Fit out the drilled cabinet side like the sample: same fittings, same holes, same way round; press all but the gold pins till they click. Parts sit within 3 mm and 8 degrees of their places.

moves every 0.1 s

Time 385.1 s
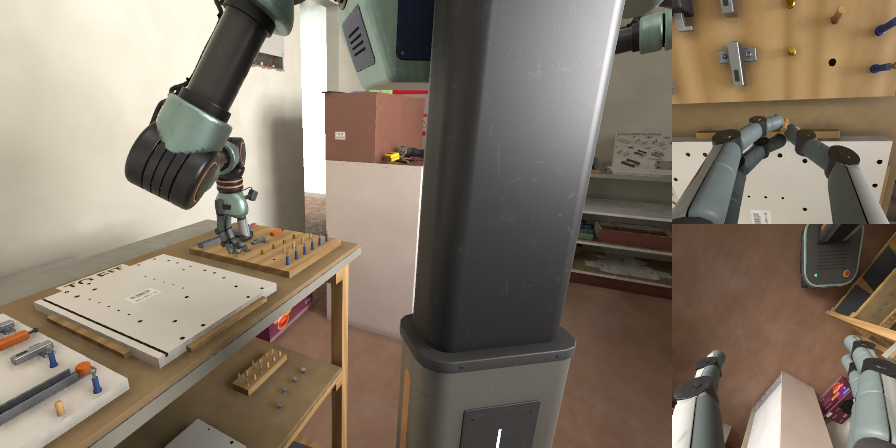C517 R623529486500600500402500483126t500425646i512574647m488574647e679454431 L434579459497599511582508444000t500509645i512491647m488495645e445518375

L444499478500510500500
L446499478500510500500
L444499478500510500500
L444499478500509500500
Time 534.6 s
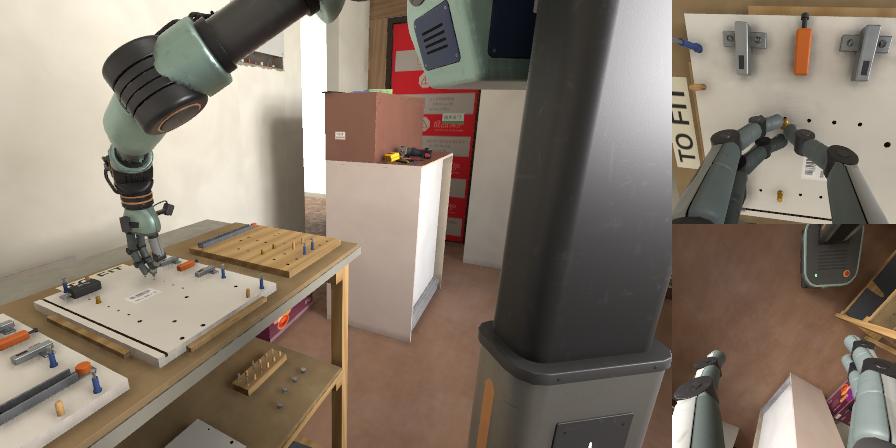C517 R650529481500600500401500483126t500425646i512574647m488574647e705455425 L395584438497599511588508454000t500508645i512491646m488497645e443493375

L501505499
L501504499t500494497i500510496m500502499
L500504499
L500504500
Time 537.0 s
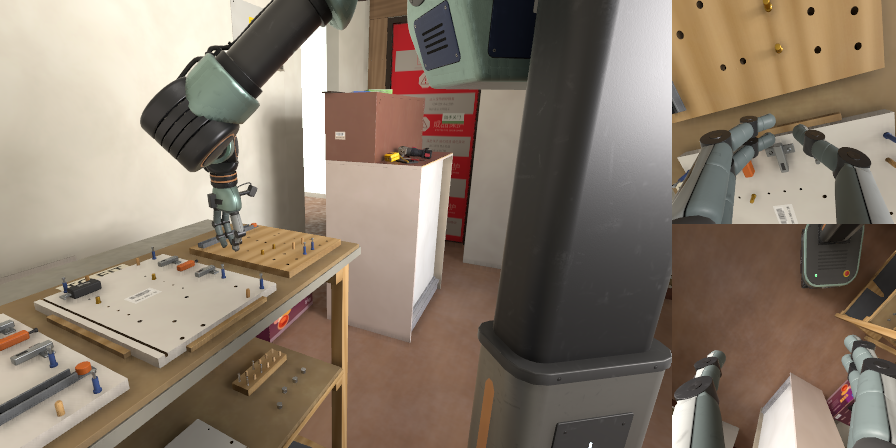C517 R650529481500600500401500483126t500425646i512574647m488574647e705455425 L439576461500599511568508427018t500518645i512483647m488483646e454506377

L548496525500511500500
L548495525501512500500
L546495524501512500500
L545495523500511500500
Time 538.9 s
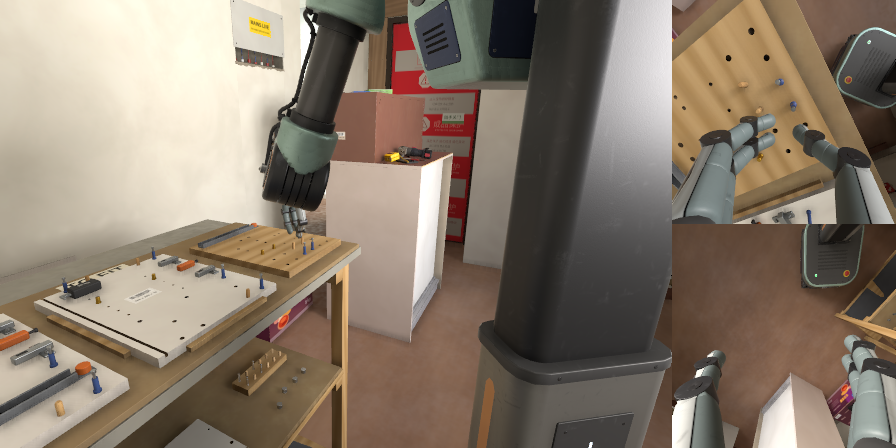C517 R650529481500600500401500483126t500425646i512574647m488574647e705455425 L474574479502599511548509413018t500518645i512483647m488483646e484525394

B501498502
B506492510
B513484522
B521475535
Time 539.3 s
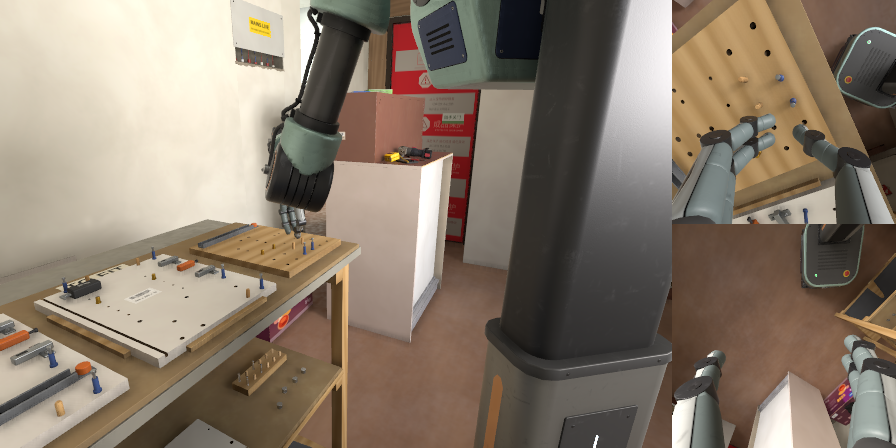C517 R649528487500600500402500479126t500425646i512574647m488574647e706455432 L472574478502599512551509415018t500518645i512483647m488483646e486525395

B527467545
B534460555
B538456562
B542453568
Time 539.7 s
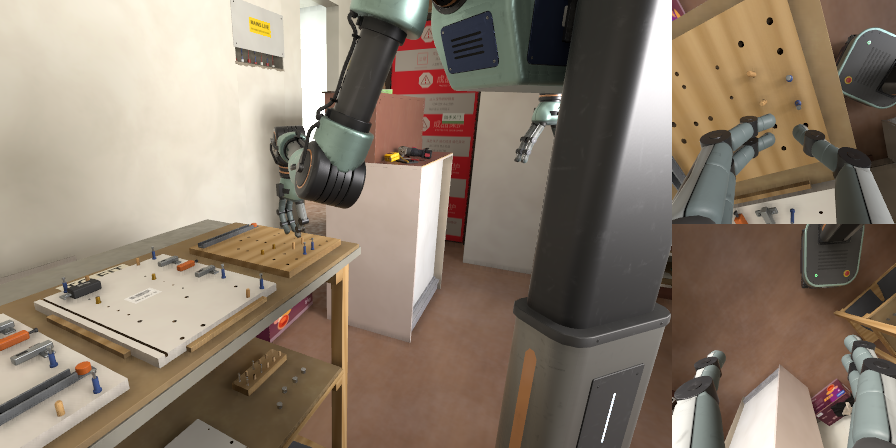C517 R645529516500600500407500464126t500425646i512574647m488574647e709455467 L472574479500599512565509424018t500518645i512483647m488483646e497525398

B546449575
B546448575
B547448576
B546449574
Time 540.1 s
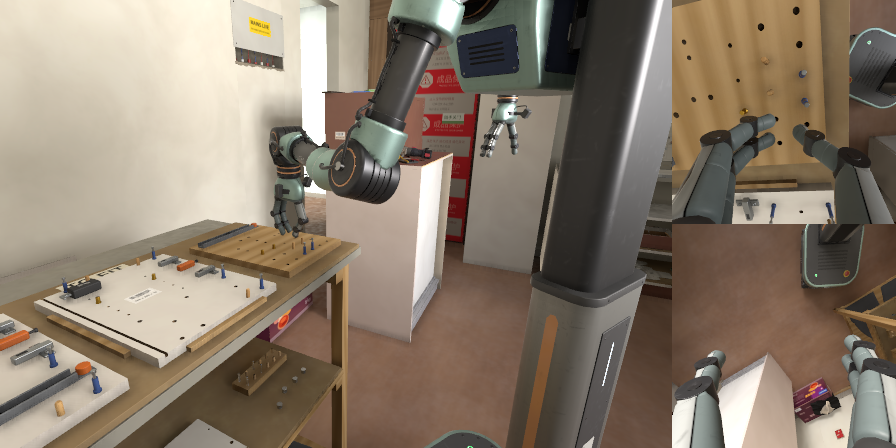C517 R630529553500600500417500444126t500425646i512574647m488574647e704455518 L470574478497599511580509440018t500518645i512483647m488483646e512525404

B543452570
B539455564
B533462555
B528467547
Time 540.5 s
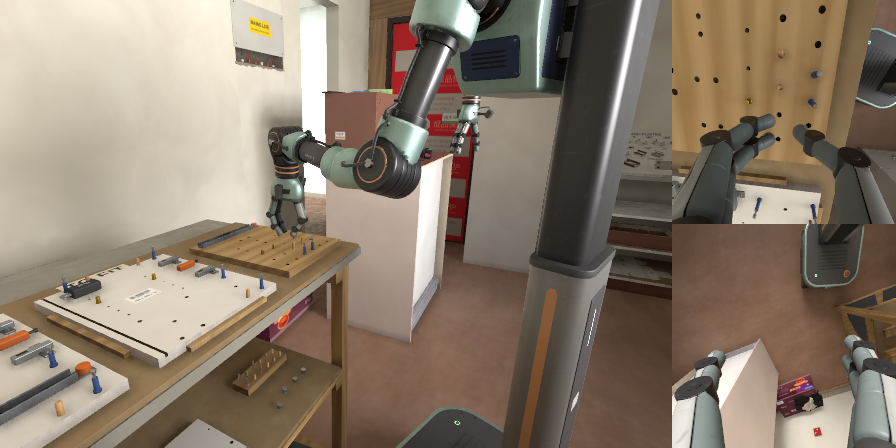C517 R613530580500600499428500431126t500425646i512574647m488574647e691455560 L468574478495599510589509455018t500518645i512483647m488483646e523525412

B521475536
B514482525
B507492512
hold
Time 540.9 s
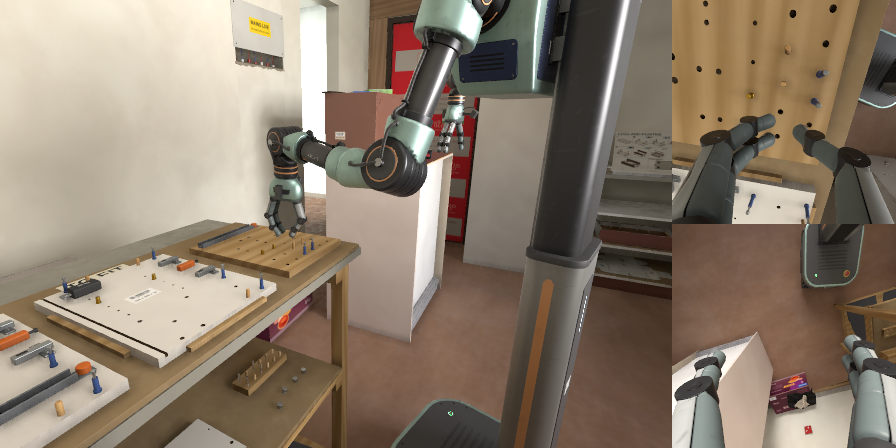C517 R605530588500600499433500426126t500425646i512574647m488574647e683455577 L467574478495599510592509461018t500518645i512483647m488483646e528525416

hold
hold
hold
hold
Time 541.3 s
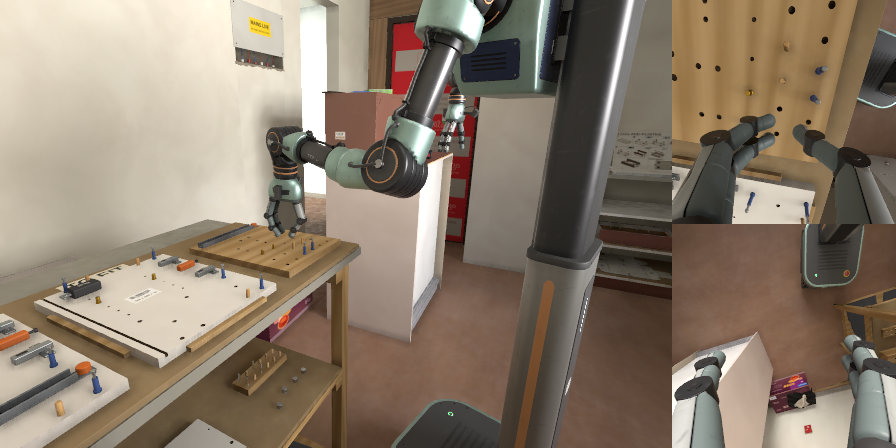C517 R605529586500600500432500426126t500425646i512574647m488574647e683455576 L467574476495599510591509461018t500518645i512483647m488483646e527525416

hold
L500499499
hold
hold
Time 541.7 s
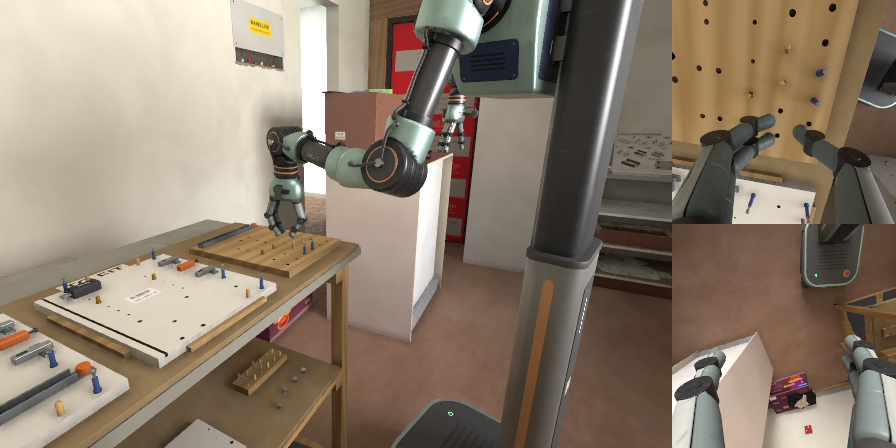C517 R605529587500600500432500426126t500425646i512574647m488574647e683455576 L467574477495599510591509461018t500518645i512483647m488483646e527525416

hold
L506501505500502500500
L514504511500503500500
L519505515500504500500
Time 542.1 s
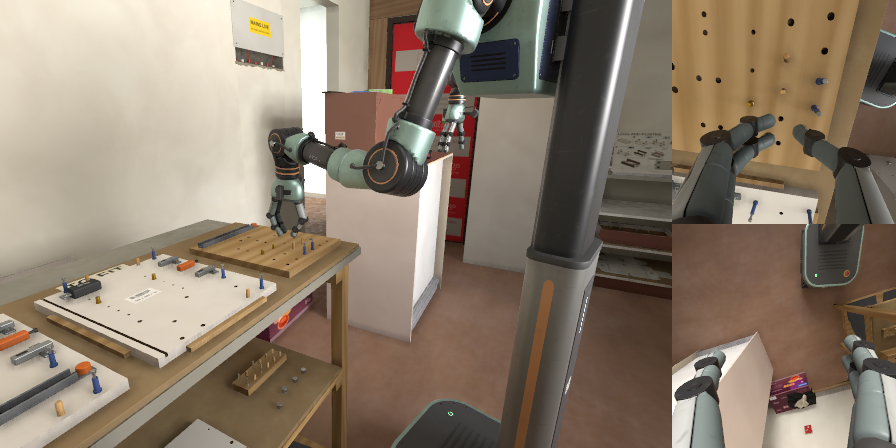C517 R605529587500600500432500426126t500425646i512574647m488574647e683455576 L468575481495599510590509458018t500518645i512483647m488483646e529526420

L519505516500505501500
L514505511
L508505506500502500500
hold
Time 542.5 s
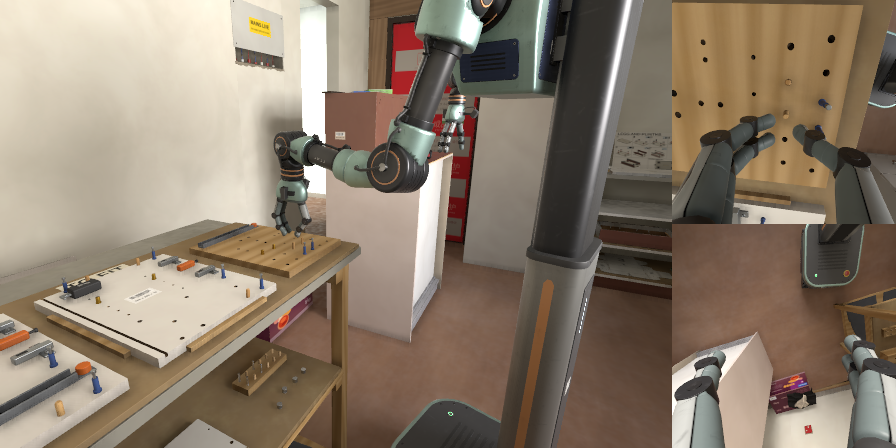C517 R605529587500600500432500426126t500425646i512574647m488574647e683455576 L470578488495599510588509454018t500518645i512483647m488483646e531527429

hold
L499499499
hold
L500501499
L500509499
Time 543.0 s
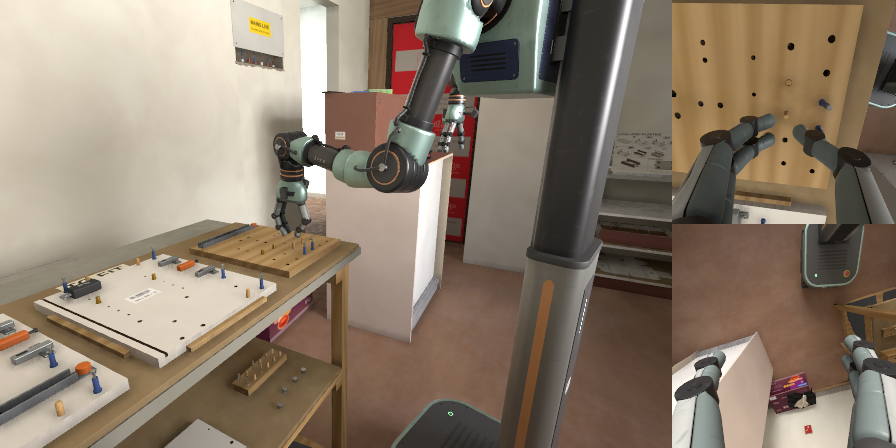C517 R605529587500600500432500426126t500425646i512574647m488574647e683455576 L469578488496599510588509454018t500518645i512483647m488483646e531527429

L500518499
L499520499
L499517499501500500500
L499511499
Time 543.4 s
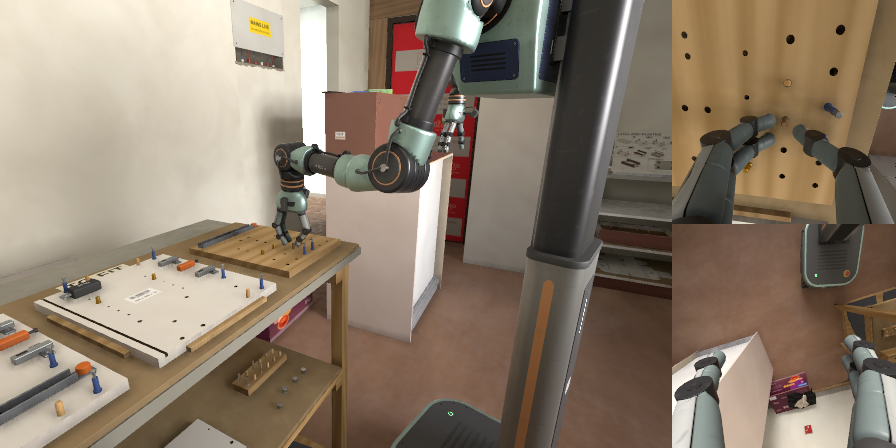C517 R605529587500600500432500426126t500425646i512574647m488574647e683455576 L469585488495599510588509454018t500518645i512483647m488483646e532527429

L500505499
L500501499
hold
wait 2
L499498499
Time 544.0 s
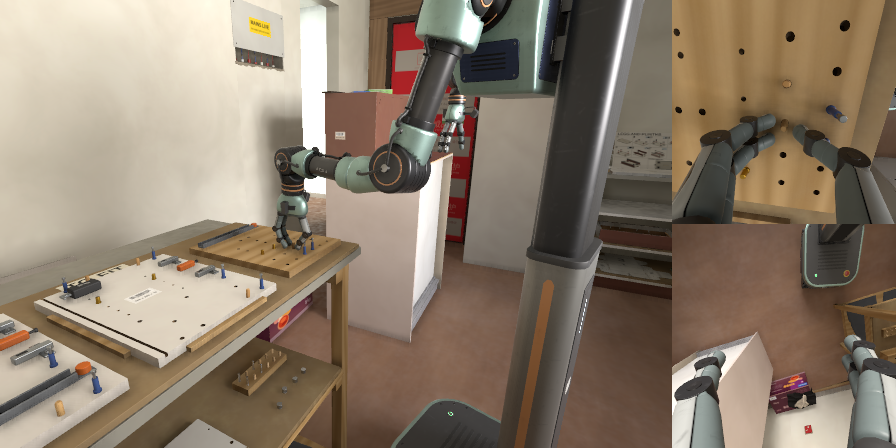C517 R605529587500600500432500426126t500425646i512574647m488574647e683455576 L469587488495599511588509454018t500518645i512483647m488483646e532527429

hold
hold
hold
L499500499
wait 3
Lt500496500i500505500m500504500
hold
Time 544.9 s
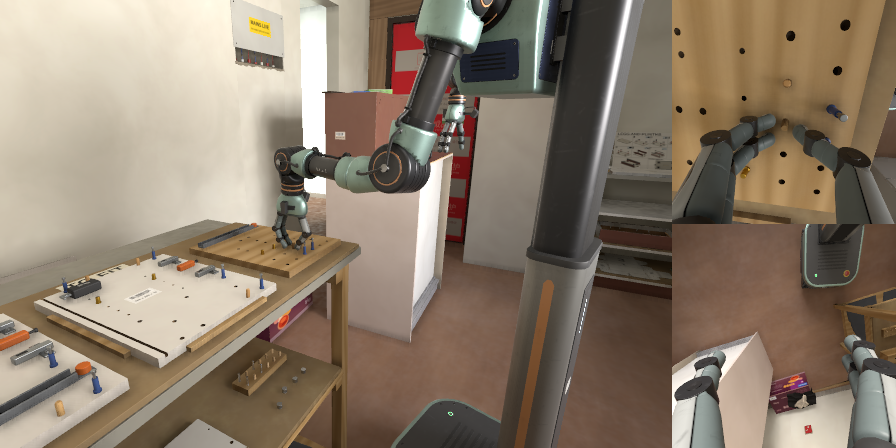C517 R605529587500600500432500426126t500425646i512574647m488574647e683455576 L469587488495599511588509454017t500518645i512483647m488483646e532527429

Lt500496500i500505500m500504500
Lt500496500i500505500m500504500
Lt500496500i500505500m500504500
Lt500496500i500505500m500504500
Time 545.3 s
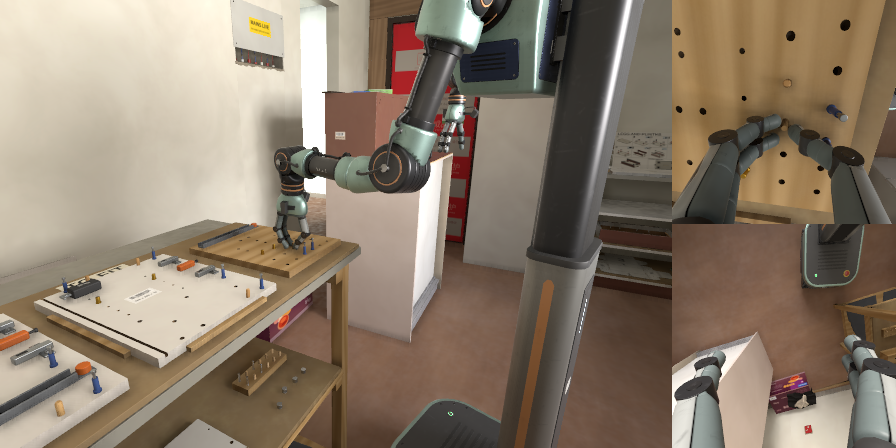C517 R605529587500600500432500426126t500425646i512574647m488574647e683455576 L469587488495599511588509454006t500512645i512489647m488488646e532527429

Lt500496500i500506500m500505500
Lt500498500i500503500m500505500
Lt500501500i500500499m500505500
Lt500497499i500504498m500501499
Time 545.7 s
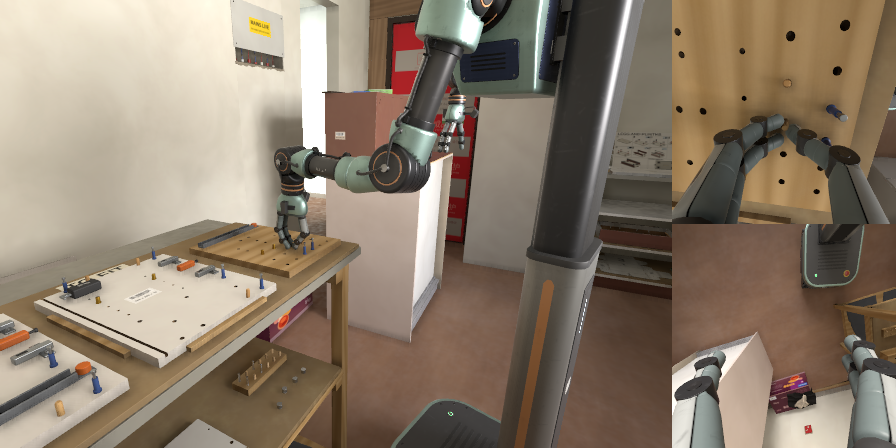C517 R605529587500600500432500426126t500425646i512574647m488574647e683455576 L469587488495599511588509454001t500511646i512492648m488493647e532527429

Lt500493497i500507497m500502498
Lt500489495i500510496m500504497
Lt500489495i500510496m500505497
Lt500491496
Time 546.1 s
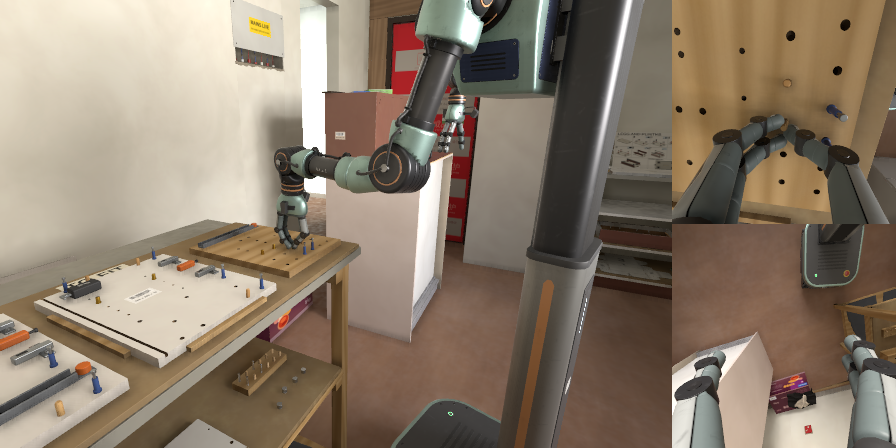C517 R605529587500600500432500426126t500425646i512574647m488574647e683455576 L469587488495599511588509454000t500508644i512492647m488497644e532527429

Li500511496
Lm500502500
hold
L500497499t500494497i500509496m500501500
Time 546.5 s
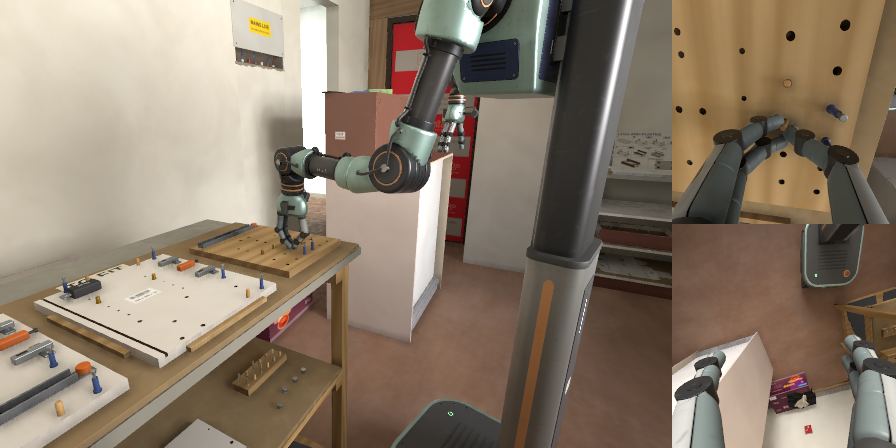C517 R605529587500600500432500426126t500425646i512574647m488574647e683455576 L469587488495599511588509454000t500508644i512492647m488498644e532527429

L500494499t500496498m500499500
L500489499t500496499i500508497
L499485499t500497499i500507497m500498501
L493484494500499500500
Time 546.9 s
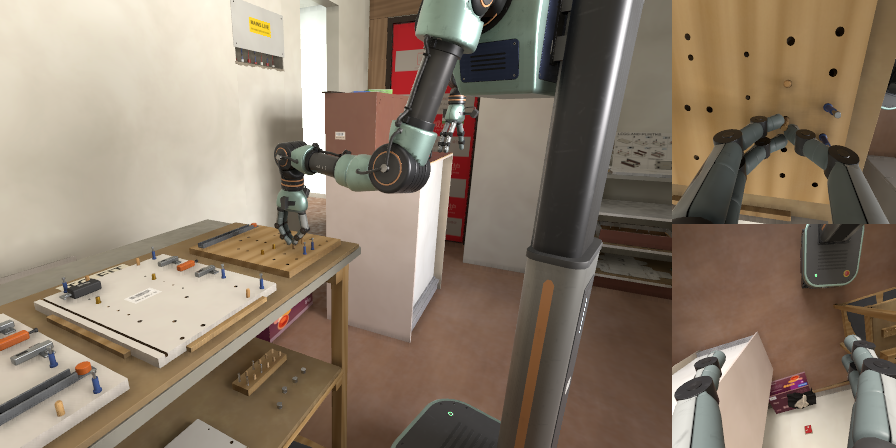C517 R605529587500600500432500426126t500425646i512574647m488574647e683455576 L469583488495599511588509454000t500509645i512492647m488497644e532527429

L483486487500498500500i500506498
L472490478499496500500
L461495470500493499500t500497499m500499500
L454499465500491499500
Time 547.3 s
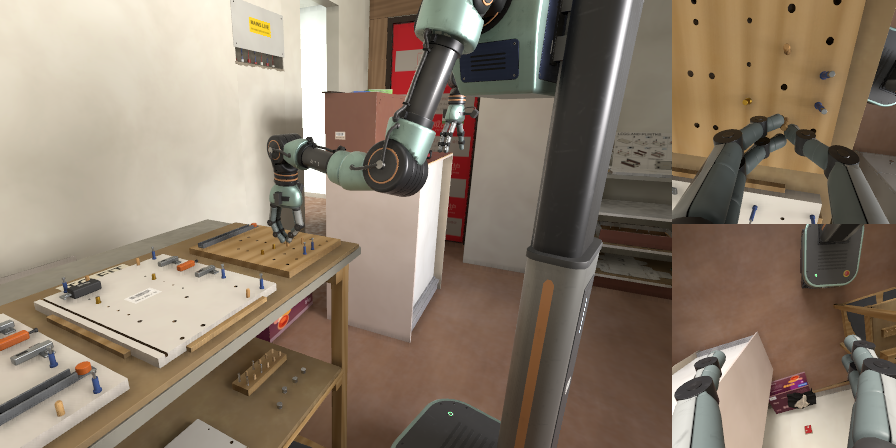C517 R605529587500600500432500426126t500425646i512574647m488574647e683455576 L466579476495599510591509459000t500509645i512492647m488496645e528525416

L452500464500490500500
L453499464499491500500
L454499464499491500500
L454499465500490500500
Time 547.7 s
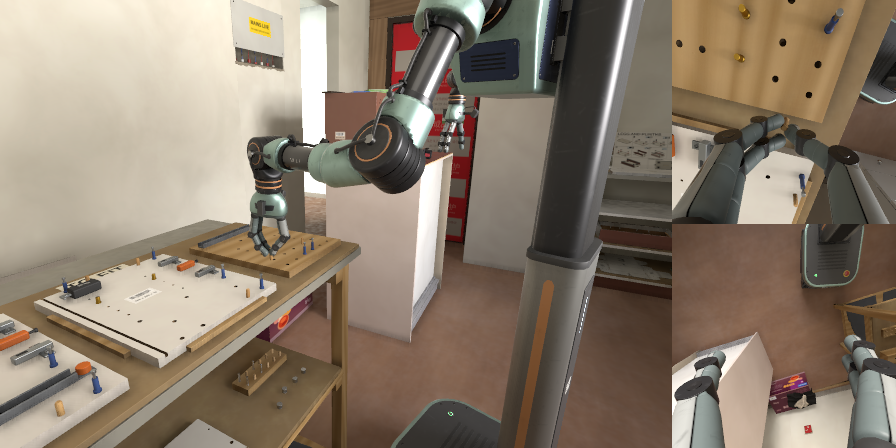C517 R605529587500600500432500426126t500425646i512574647m488574647e683455576 L459579452494599509596508472000t500509645i512492647m488495645e520515393

L453500464500490500500
L454500464500491500500
L453499464500490500500
L454499465500490500500
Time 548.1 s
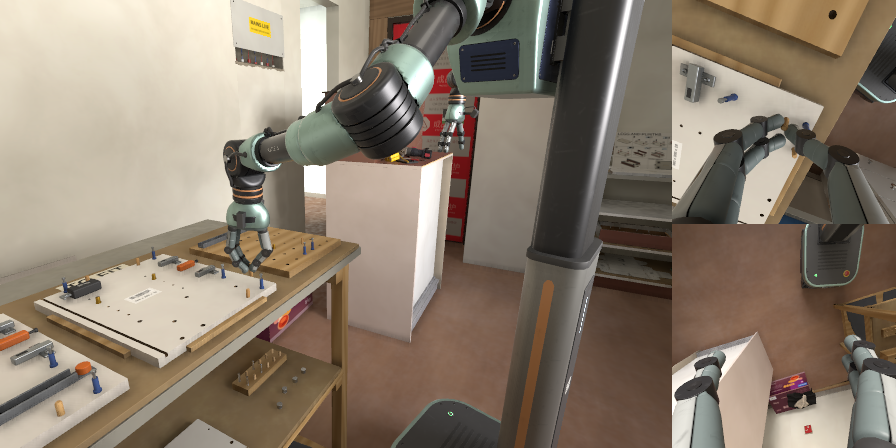C517 R605529587500600500432500426126t500425646i512574647m488574647e683455576 L452579429493599508599508486000t500509645i512492647m488495645e514498374

L454499465500491500500
L453499464500491500500
L454499465500491500500
L459499468500492500500
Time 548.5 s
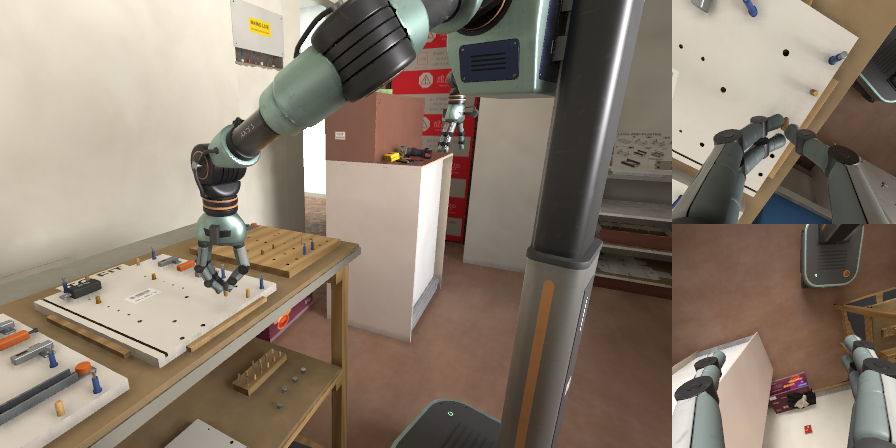C517 R605529587500600500432500426126t500425646i512574647m488574647e683455576 L445579406492599507600508499000t500509645i512492647m488495645e509481366

L464500472500494500500
L474502479
L483504485
L492503492
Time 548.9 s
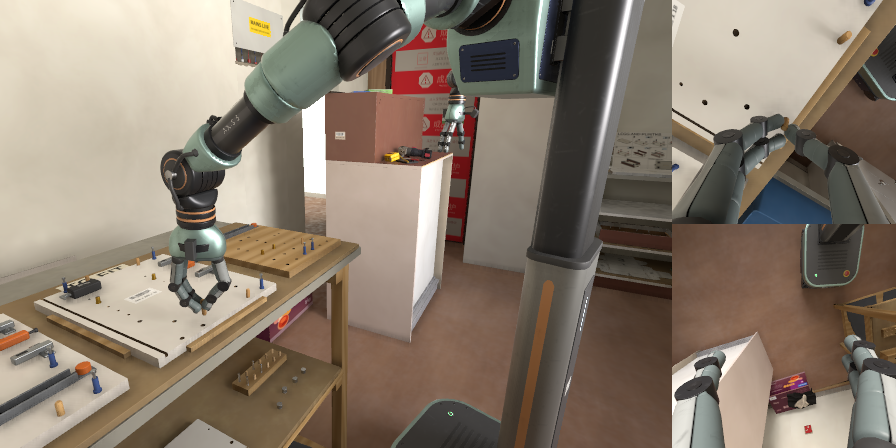C517 R605529587500600500432500426126t500425646i512574647m488574647e683455576 L441580392492599507600508505000t500509645i512492647m488495645e507476365

hold
L500500499
hold
hold
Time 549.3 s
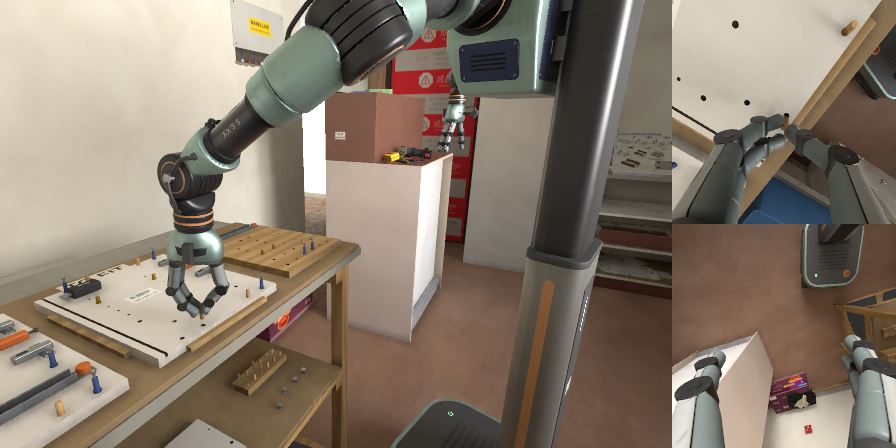C517 R605529587500600500432500426126t500425646i512574647m488574647e683455576 L441581390492599507600508504000t500509645i512492647m488495645e508477365

L500502498502500500500
L500505498504500499500
L500507498
L501506499
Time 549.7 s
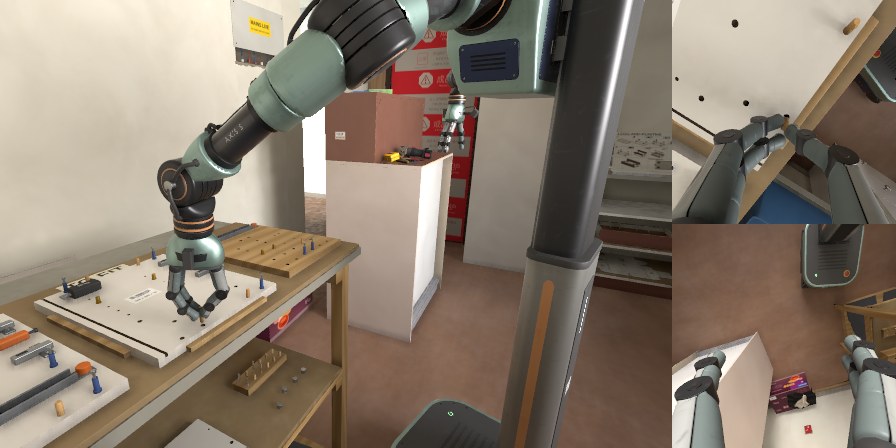C517 R605529587500600500432500426126t500425646i512574647m488574647e683455576 L441583390491599510599509505000t500509645i512492647m488495645e509479365

hold
hold
hold
hold
L501501499
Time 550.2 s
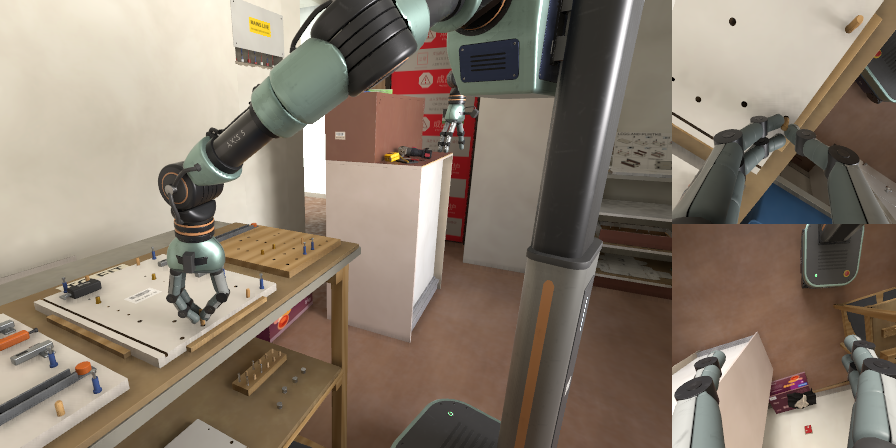C517 R605529587500600500432500426126t500425646i512574647m488574647e683455576 L441584390491599510599509505000t500509645i512492647m488495645e509480366

L500502499
L500502499
hold
hold
